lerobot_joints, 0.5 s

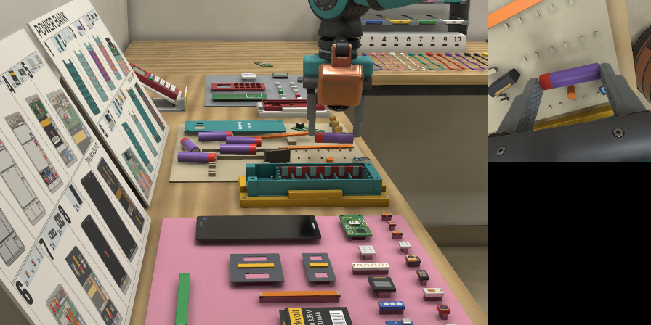R joints 30 12 93 0 75 -128, 679 -359 884, 0 0 -100, -99 -13 0, 64. Camera 606 818 1208, 18 -93 -31, -98 -19 1
{"j1.pos": 30.2, "j2.pos": 12.2, "j3.pos": 92.9, "j4.pos": 0.2, "j5.pos": 74.6, "j6.pos": -127.5, "grip.pos": 58}

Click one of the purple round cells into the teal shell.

{"j1.pos": 25.8, "j2.pos": 6.2, "j3.pos": 96.4, "j4.pos": 0.1, "j5.pos": 77.2, "j6.pos": -79.4, "grip.pos": 49}
